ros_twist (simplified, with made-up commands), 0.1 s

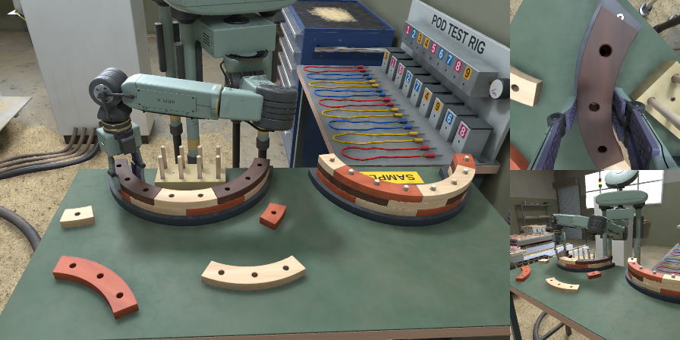R 406 -411 45, 0 0 -100, -29 96 0, 46. Base. Camera 1244 -490 636, -72 38 -58, 44 90 4

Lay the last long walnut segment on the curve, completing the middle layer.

twist: {linear: {x: 0.000, y: 0.000, z: 0.000}, angular: {x: 0.00, y: 0.00, z: 0.00}}
gripper: {position: 0.062}
cmd_vel: {linear: {x: 0.000, y: 0.000}, angular: {z: 0.00}}
